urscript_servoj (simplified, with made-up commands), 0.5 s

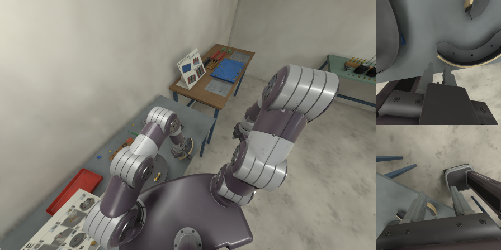R joints 40 4 21 128 0 27 -125, 262 -361 311, 0 0 -100, -100 8 0, 54. L joints -39 59 13 99 0 10 61, 353 -49 88, 0 1 -100, 37 -93 -1, 24. Torso joints 909. Base. Camera 13 -20 916, 57 -14 -81, -25 -97 0
right: servoj([0.7022, 0.0628, 0.3732, 2.2319, -0.0072, 0.4698, -2.1890])
right: rq_move(108)
left: servoj([-0.6828, 1.0224, 0.2224, 1.7256, -0.0065, 0.1770, 1.0713])
left: rq_move(190)
set_torso([0.909])
set_base([0.000, 0.000, 0.0000])

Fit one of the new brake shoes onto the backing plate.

right: servoj([0.7023, 0.0623, 0.3725, 2.2321, -0.0066, 0.4710, -2.1896])
left: servoj([-0.7362, 1.1424, 0.1510, 1.5126, -0.0118, 0.3323, 0.4688])
left: rq_move(193)
set_base([0.000, 0.000, -0.0004])
